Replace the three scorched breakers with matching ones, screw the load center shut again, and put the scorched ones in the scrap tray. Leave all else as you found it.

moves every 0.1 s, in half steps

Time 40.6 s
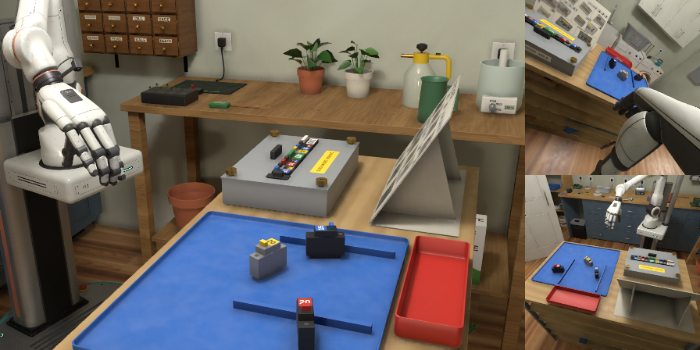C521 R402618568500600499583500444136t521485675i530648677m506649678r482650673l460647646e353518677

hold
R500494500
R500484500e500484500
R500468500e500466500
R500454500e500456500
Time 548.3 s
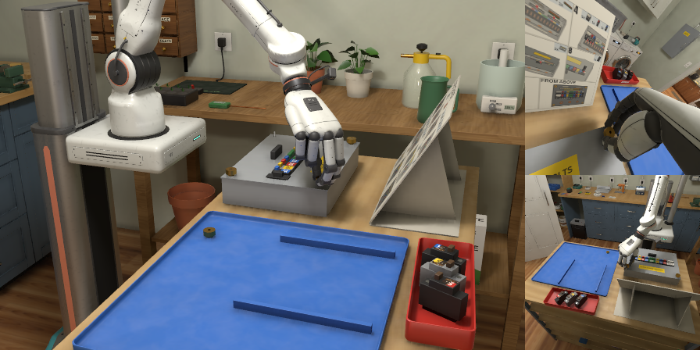C521 R532626572500600500542501409016t523548676i534586677m508585677r485561579l469560572e442499640

hold
hold
R497504500
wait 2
R499502498500506500500t500512496m501496499
R499502498499516498500
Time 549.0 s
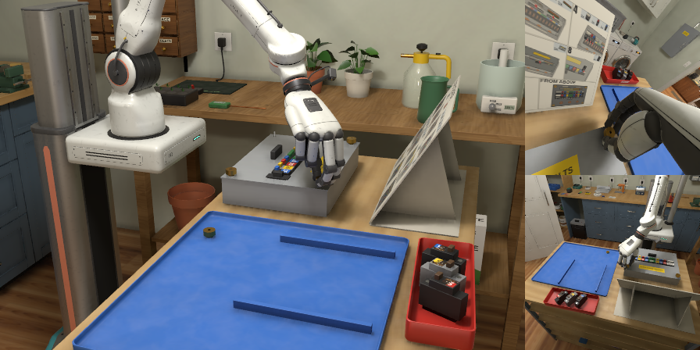C521 R532626572500600500541500409016t522548676i534586677m508585677r485561579l469560572e442499640

R499502498499546498500t500511497i499495499m501497499
R499502498498578501500i499496499m500497499
R499502498498594501500t501511497
R499502498498598501500
R500502497500600503500
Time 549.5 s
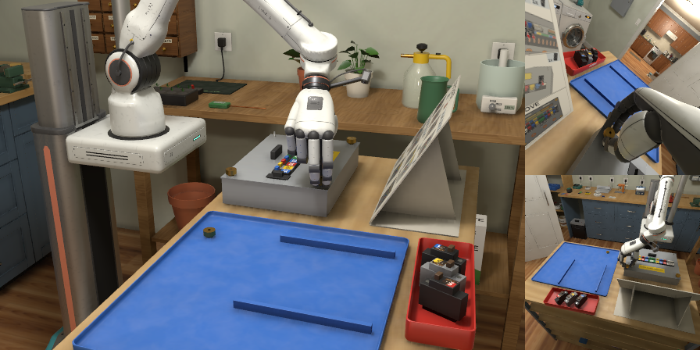C521 R532626572501600499483500401017t521547676i534585677m509585677r485561579l469560572e455506639

R500502497501600502500
R500500497501602502500
R500500497501606502500t504512497
R500502497501606502500
R497500497501608502500
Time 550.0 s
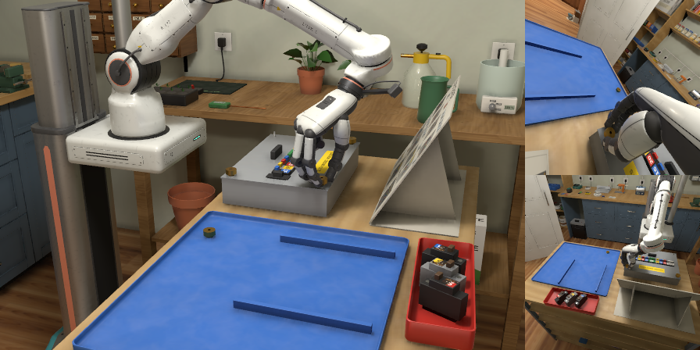C521 R533627572500600499405500468017t521548676i534585677m509586677r485561579l469560572e474525628

R497500497502606499500
R499502496502608499500
R497500497502606499500
R497500497502604499500
R497500497502596496500
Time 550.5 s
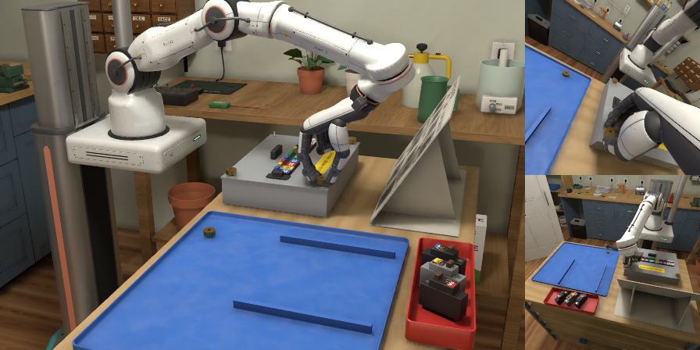C521 R533627571499600498416500554017t522549676i534586677m509586677r485561579l469560572e478544612

R496500498502590496500
R497500500502568496500t501505498i499497499m500498499
R497500500503532497500t499500500i500499500m500500501
Rt500499500i500501500m500501500
R498500501500502497500t500499500i500502500m500502500
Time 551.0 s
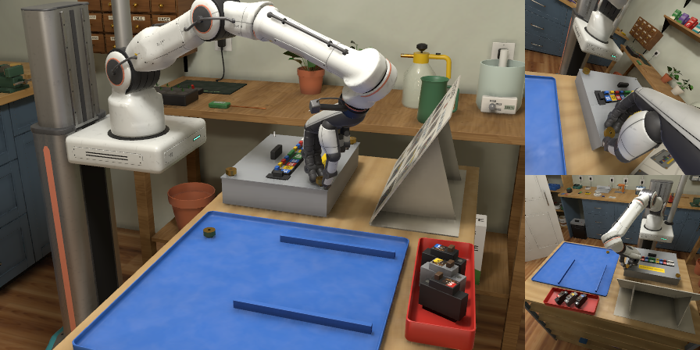C521 R532627571499600500460499592019t521547676i534587678m509587678r485561579l469560572e473542606

Rt501498500i500503500m500503500
Rt500497500i500503500m500503500
Ri500503500m500503500
Rt500497500i500501500r500498503l501498503
Ri500501500r500499505l500498505
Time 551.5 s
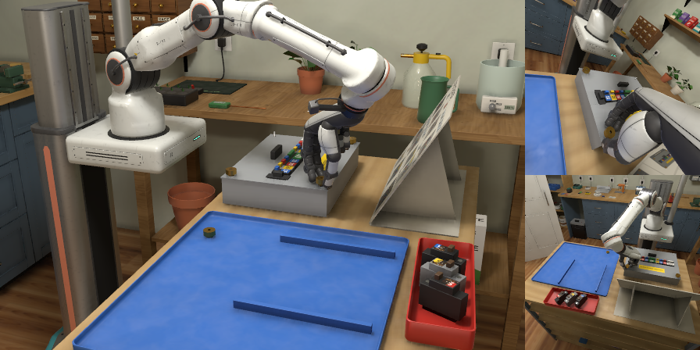C521 R532627571500600500460500592027t521543676i534591678m509591677r485560581l469559573e472541607

R497498503t500498500r501497510l500497508
Rl500499505
R497498503500480500500r500500505l501500504
R498498501500446500500r500500503l501500502
R500500503500420500500r500500503l501500502
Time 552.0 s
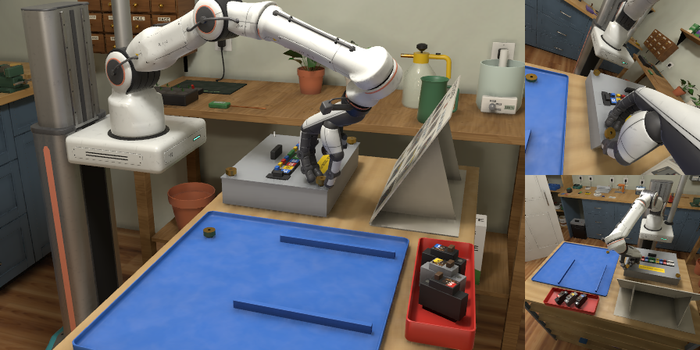C521 R532627571501600500437501578028t521542676i534591678m509591677r486558591l469557581e474542608

R500500503498404501500r500499504l500500502
R498500504497398503500r500499502l500500502
R498498504498394504500r500499501
R497496503498396504500l501499501
R496496501498394501500t500499501l501499501
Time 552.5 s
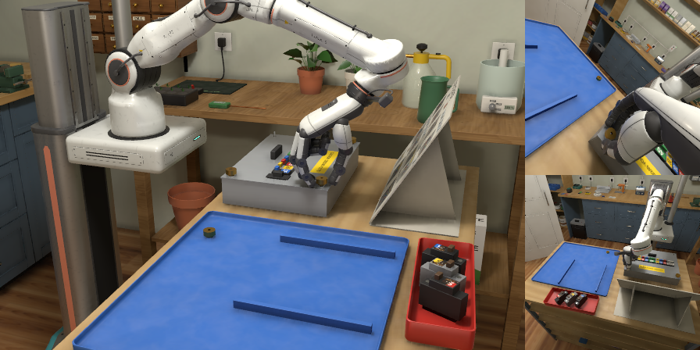C521 R532627571501600500400501493028t521542676i534591678m509591677r486557594l469556583e477533622

R497496503498394501500l501499501
R498496501498394501500
R498496501498396501500
R498496501497396500500
R497496503497398500500
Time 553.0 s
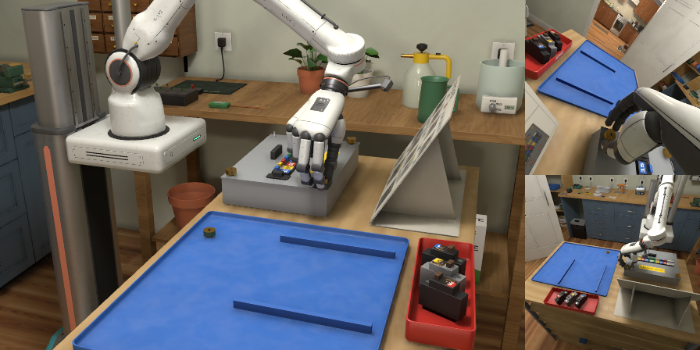C521 R532627571500600500451500413030t521541677i534591678m509591677r486557594l470556584e464512635

R497498503499402498500
R497498503499406498500
R497498503499406498500
R497498503500408497500t500502499i500499500m500499500
R497498503500436497500i500496500m500496500
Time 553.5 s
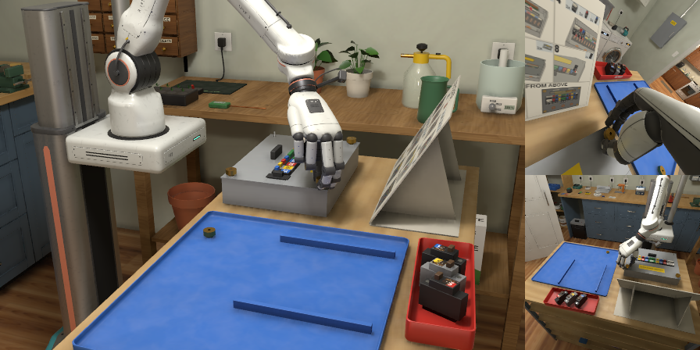C521 R532627571499600500534500406028t522542677i534591678m509591677r486557594l470556584e445500639

R496498501500468497500
R498496501500488497500t499499500i500496500m500496500
Ri500496500m500496500
Ri500496500m500496500
Rt500501500i500501500m500501500
Rt501505499i499500499m500499499r500500499l500500499
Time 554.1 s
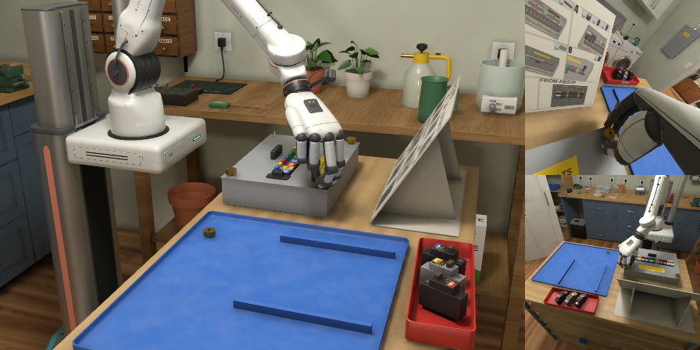C521 R532627571500600500543500410022t521542676i534585678m509585678r486557594l470556584e442499639

Rt501510498i499498499m500497499r500500496l501500496
Rt501512497i499495499m500495498l501501496
R499498498500524500500i499495499r500500496l501501496
R499498498500562500500i499495499m499496499r500500496l501501496
R499498498498588501500t501510498r500500496
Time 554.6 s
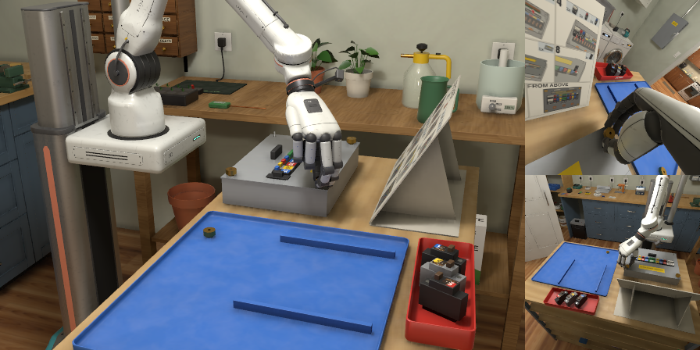C521 R532627571501600500522500403017t521545676i533584677m509583677r486557588l470557579e445500640

R499498498498596501500r500501496l500501497
R499498498498596501500t501511497r500501496l500501497
R499498498500600503500t502512497i500495499r499501496l500501497
R499498498500602503500r499501496l500501497
R499498498501604502500r499501497
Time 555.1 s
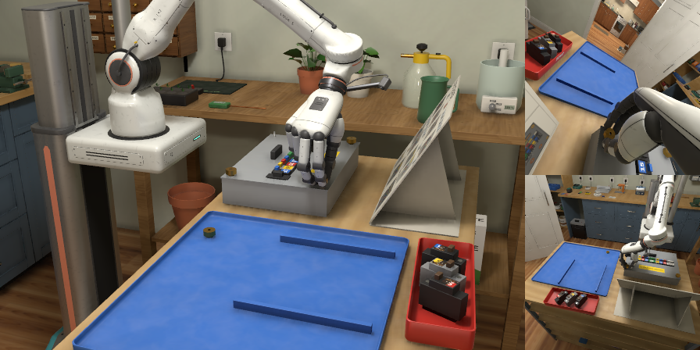C521 R532627571501600499435500424017t520545676i534583678m508583677r486558582l470558574e465513635

R499498498501606502500t503512497m500497499r500502498l500501498
R500498497501606502500l500501499
R500498497501606502500r500502499
R497498497502606499500t503512497i498494498m500494498r499502499
R497500497502606499500
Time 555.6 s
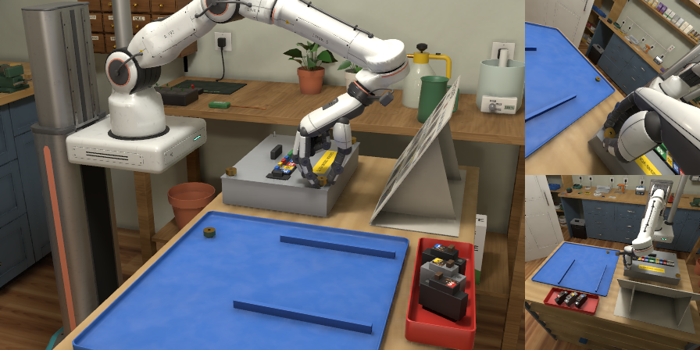C521 R532627572499600499400499503016t520546676i534584678m508584678r486560580l469560572e478535621

R499498498502606499500
R499498498502602499500
R499498498502596496500
R499498498502588496500t503510498i499494498m500495498
R497498500502558496500t501504499i500497499m500498499
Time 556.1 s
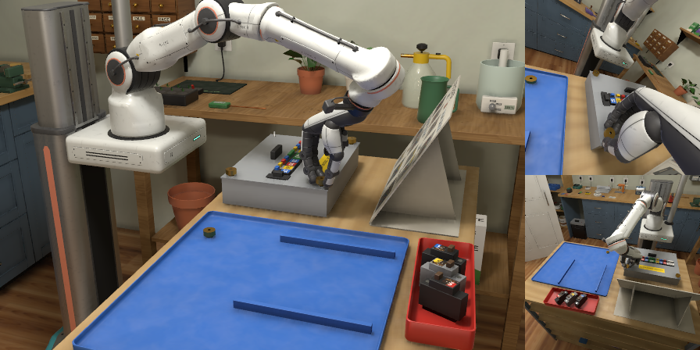C521 R532627571498600499444500583016t521546676i533584678m508583678r485561579l469560572e474542608

Rt499500500i500501500m500501500
R499498498500476497500t499499500m500502500
R499498498500436497500t500499500i499502500m500502500
R498500501499412498500t500498500i500502500m500502500
R497500500500402500500t500495500i500504500m500505500r500500501l500500501
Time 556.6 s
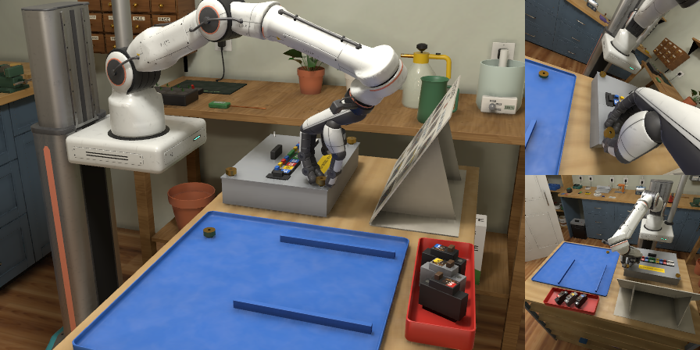C521 R532627571501600500427501569021t520544676i533587678m508586678r485561579l469560572e476542611

R497500500500396503500t500497500i500506500m500507500r501497504l500500504
R497498500498394504500t501498500i500504500m501507500r500497509l501497507
R498496504497392503500m501503500r500499506l501496508
R497496503498394501500m501500500r500499504l501497506
R497496503498396501500r500500503l500500502
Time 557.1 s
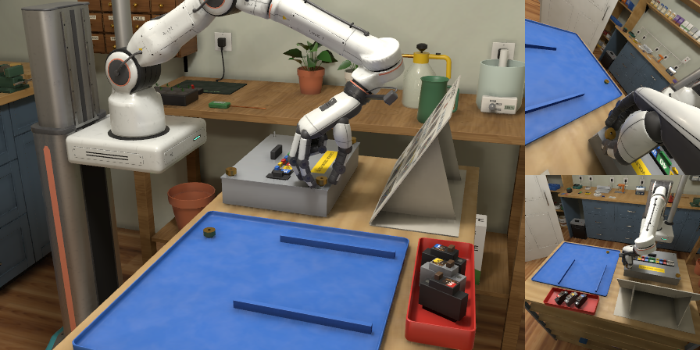C521 R532627571501600501401501487030t521541676i534592678m509593678r486558587l469556580e475528626

R497498500498394501500m500499500l501500503
R497496503497396500500r500500503
R497496503497398500500r500500503
R497496503497400500500r500500503l501500502
R498498501499402498500
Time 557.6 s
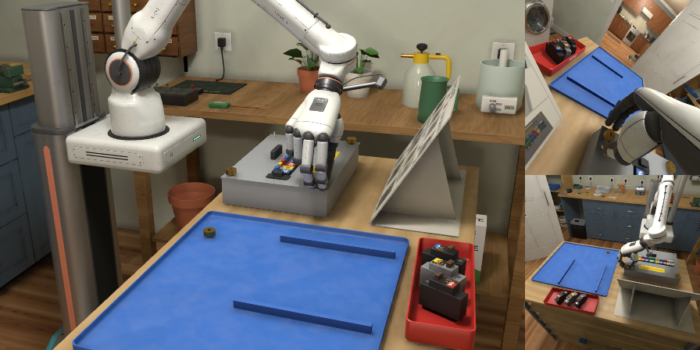C521 R532627571500600500456500410030t522541676i534592678m509592678r486557592l470556584e458508637

R497498503499406498500r500500502
R497498503500406497500
R497498503500414497500t500504500i500495500m500496500
R497498503500446497500t500504500i500494500m500495500
R497498503500476497500t500499500i500494500m500495500
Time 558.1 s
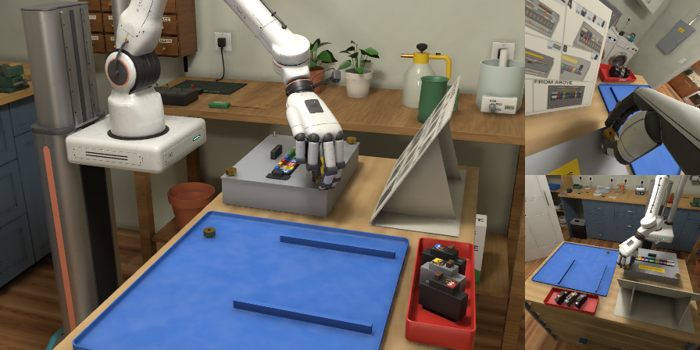C521 R532627571499600500537500407027t522542677i534590678m509590678r486557594l470556585e443500639

Ri500495500m500495500
R497498500t500503499i500498499m500499499l500500499
Rt500508499i499497499m500499499r500500497l500500497
R498498501500500500500t500508499i499497499m500499499r500500496l500500496
Rt500507499i499496499r500500496
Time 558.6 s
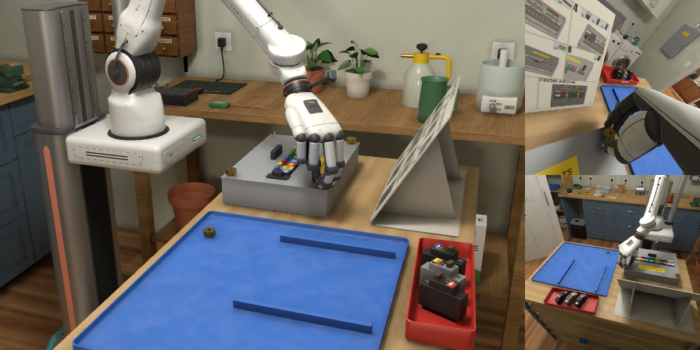C521 R532627571500600500542500409020t522544676i534586678m509586677r486557592l470556583e442499639

Rt501508498i499495498m500498499r500500496l501501496
R499498498500512500500t501509498i499494498m500497499r500500496
R499498498500548500500r500500496l501501497
R499498498499582498500t501511497i499494498m499497499r500501496l500501497
R499498498497596500500t502512497m499497499r500501496l500501497
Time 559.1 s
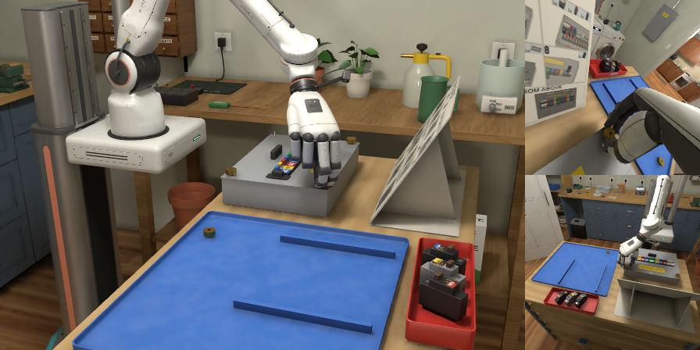C521 R532627571501600500511500401018t521544676i533584678m509584677r486557586l470557577e448501639

R499498498498598501500r500501496l500501497
R499498498500600503500t502513496r499501496l500501497
R499496498500600503500t502513497l500501497
R500498497500604503500r499502498
R500498497501606502500t503513497
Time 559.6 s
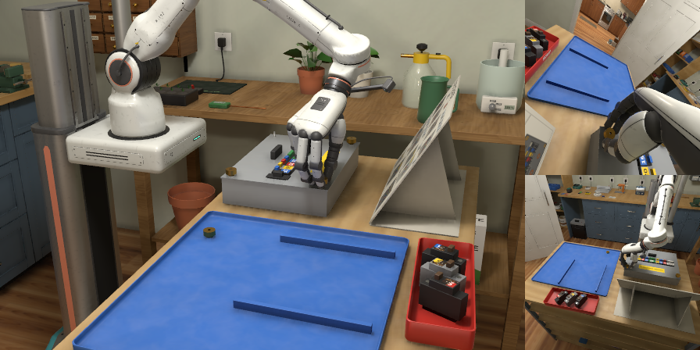C521 R532627572501600499433500426018t520545676i533584678m508584677r486559581l469559573e468516633

R499498498501606502500r500502499
R497498497500608500500r500502499
R497498497502608499500
R497498497502608499500
R499498498502606499500
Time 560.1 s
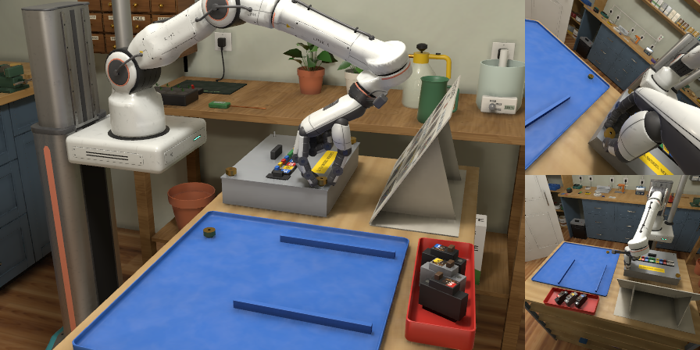C521 R532627572499600499404500527018t520546676i533585678m508585677r486561579l469559572e479538618

R499498498502602499500
R496496498502598496500
R496496498502592496500
R497496500502568496500t502506498i499496499m500498499
R497496500502532496500t500501500i500500501m500500501
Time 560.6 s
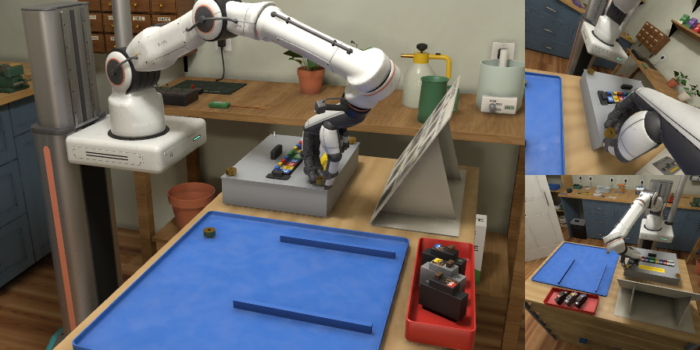C521 R532627571499600499453500588018t520546676i533585678m508585677r486561579l469559572e473541607

R497496500500490497500t500499500i500501500m500501500
R497498500502448499500t500499500i500502500m500502500
R498500501502418499500t500498500i500502499m500502499
R501500502500404500500t500497500i500503500m500503500
R500498503498398501500t500497500i500503500m500504500
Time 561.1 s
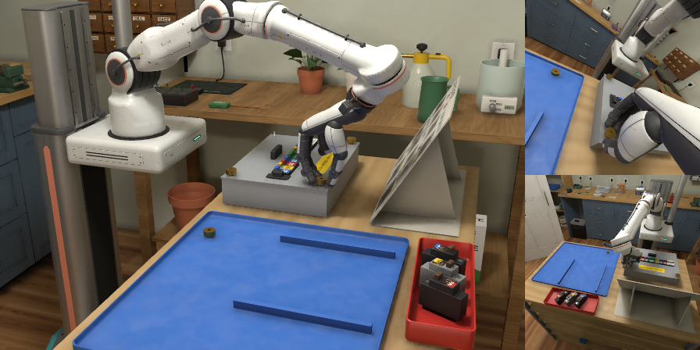C521 R532627571501600501419501558024t520543677i534588678m508588677r486561579l469559572e477542612

R497498503497396503500
R496498501497394503500i500502500r500499502l500499502
R497498503497392503500t501499500r500496505l501498505
R497496503497394503500r500497509l500498504
R497496503498394501500r500499506l501498507
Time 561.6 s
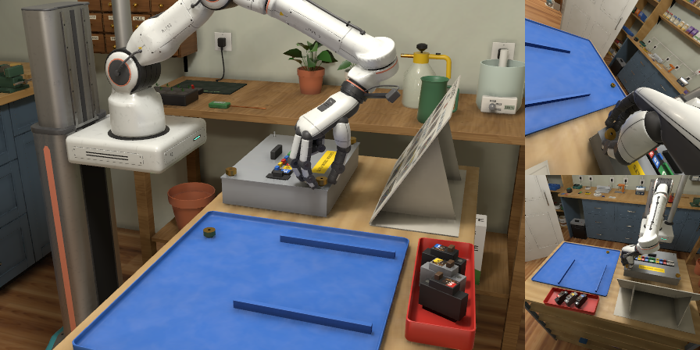C521 R532627571501600500404501473029t520541676i534591678m508591677r486558583l469557576e473524628

R498496501498396501500m501501501r500500504
R498498501498398501500r500500503l501499506
R497498503497400500500r500500503l501499503
R497498503499400498500r500500503l501500503
R495498504500400500500t500501500r500500503
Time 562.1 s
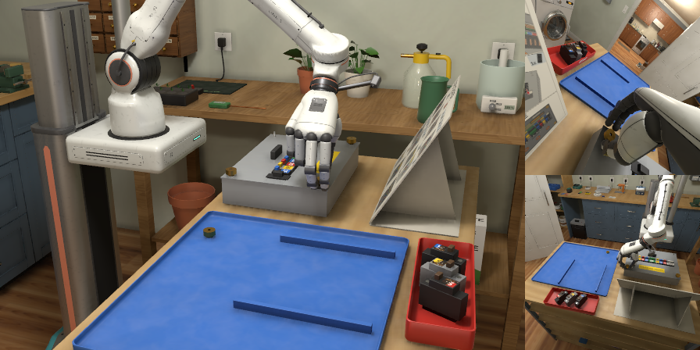C521 R532627571499600500477500403030t521540677i534591678m509592678r486558591l470555583e456506638

R497498503499402498500
R498498504500410497500t500503500i500497500m500496500r500499502
R495498504500440497500t499500500i500495500m500494500
R496498501500470497500t500499500i500495500m500494500
R497498500500490497500t500499500i500495500m500494500
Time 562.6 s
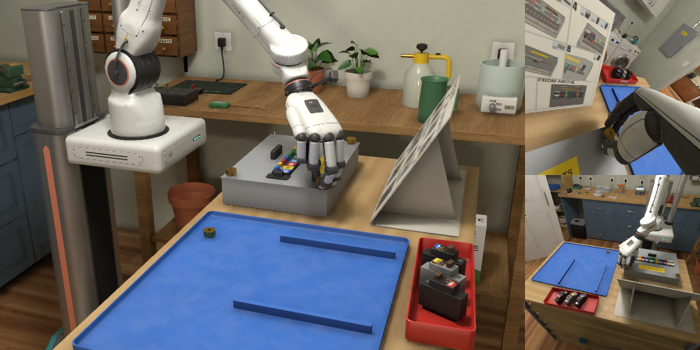C521 R532627571499600499542500409024t521541677i534587678m509587678r486557594l470556584e443499639

Rt500503499i500499499m500499499
Rt500508498i500498499m499498498r500500498l500500498
Rt501512498i499496499m499496498r500500496l500500496
R498498501500508500500t501512497i499495498m500495498r500500496l501500496
R500498500500540500500r500500496l501501496
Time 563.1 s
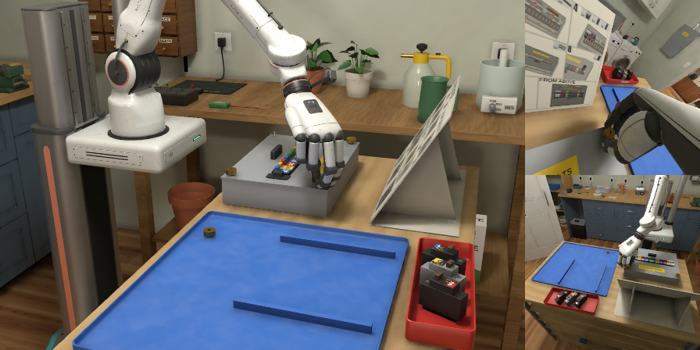C521 R532627571500600500541500409018t521545676i533585678m509584677r486557590l470556581e443499639

R499498498500576500500t501511497i499494498m500495498r500500496l501501496
R499496498499596498500r500500496
R502496499498598501500m499496499r500501496l500501497
R502496499500598503500t502512497r500501496l500501497
R500498497500600503500
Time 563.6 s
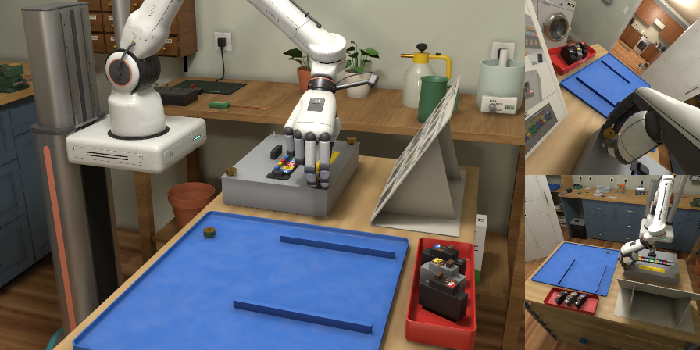C521 R532627571501600500460500408018t520544676i533584677m508583677r486557584l470558576e459508637

R500498497500604503500i499496499r499501496l500501497
R500496497500606500500
R500498497500606500500
R500498497501608502500r500502499l500501499
R500498497503608500500
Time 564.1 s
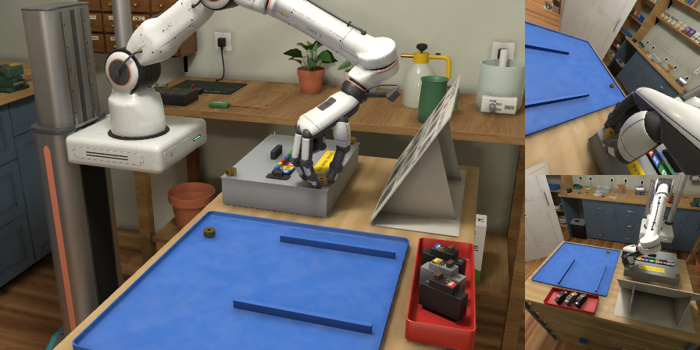C521 R532627572500600499401499483018t520545676i533585678m508584678r486558581l469559573e476529626

R499498496502608499500
R497498497500606497500t504511497m500494497r499502499
R497498497500602497500
R497496497502598496500
R497496497502592496500
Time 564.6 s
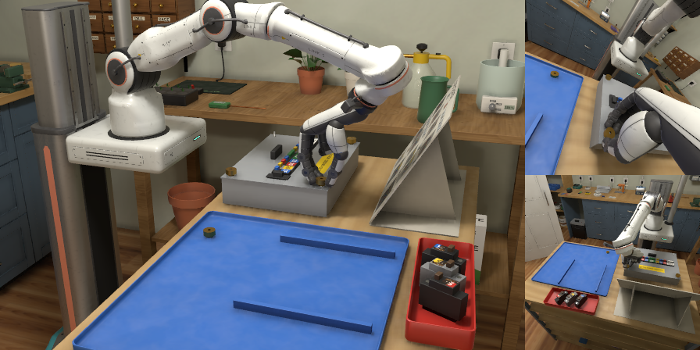C521 R532627572499600498431500572018t521545676i533585678m508583677r485561580l469560572e477543611

R497496497502574496500t501506499i500496499m500497499
R497496497502540496500t500501500i500499500m500499500
R496496498502500496500t500499500i500501500m500501500
R497498500502456496500t500499500i500502500m500501500
R499498498500424497500t500498500i500502500m500502500
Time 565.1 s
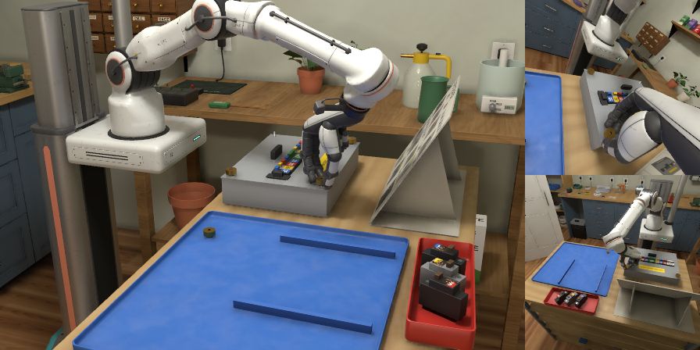C521 R532627571500600500447500585021t521544676i534587678m508585678r485561580l469560572e474542608

R500498500500406500500t500497500i500503500m500503500
R498500501498396501500t500498500i499503500
R496500501497394503500i500502500m500502499
R496498501497394503500
R497498503498396504500i500501500m500502500r500499501l500499501
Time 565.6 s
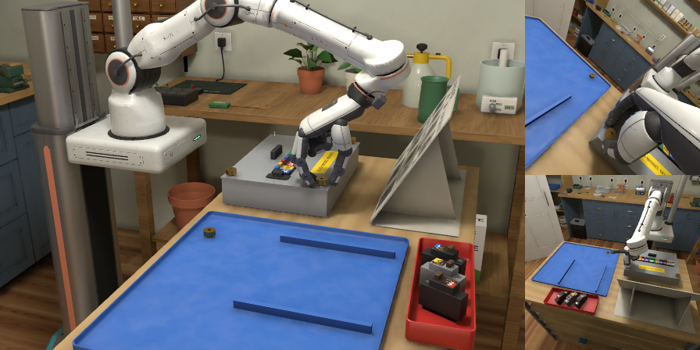C521 R532627571502600500401501517026t521542676i533590678m508589677r485561580l469560572e477534621

R498498504498394504500i500501500m500503501r501496504l500497504
R498496501498394501500r501496505l500499503
R498496501497396500500r501498508l501496505
R497496503497396500500r500501505l502498504
R497498503500400500500t501500500r499501505l502498504
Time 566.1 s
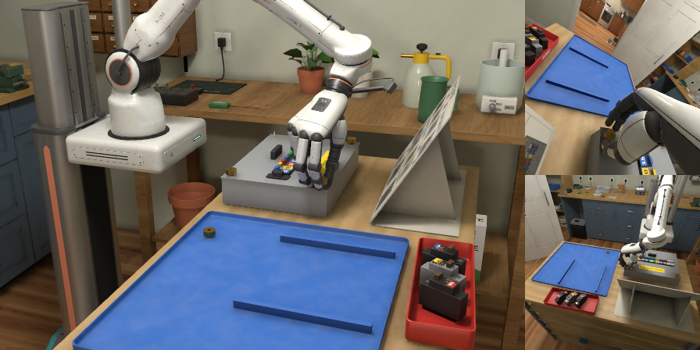C521 R532627571500600500440500420029t521541676i533591678m508591678r487557588l469555578e464513635

R497498503500400500500
R497498503499400498500l500501502
R495498504500402497500
R497500503500406497500t499501500i500498500m501498500r500499504l500500504
R497498503500432497500t499504500m501495500
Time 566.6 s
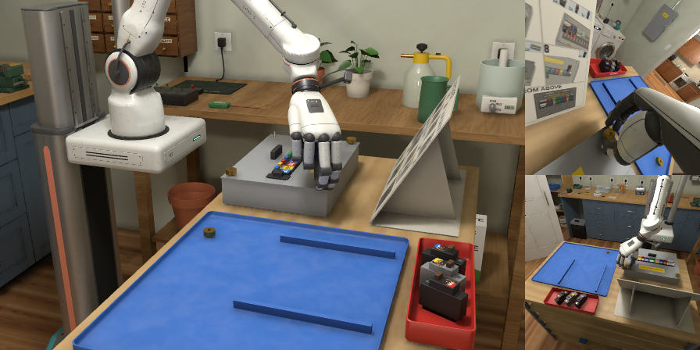C521 R532627571499600500528500404029t522541676i533591678m509591678r486558591l469556582e446500639

R495498504500466497500t499500500i500499500m500495500
R497498500500488497500i500501500m500494500
Rt500502499i500498499m500499499
Rt500508499i500495499m500498499r500501497l501501498
Rt501512498i499493499m500497498r500500496l501501496
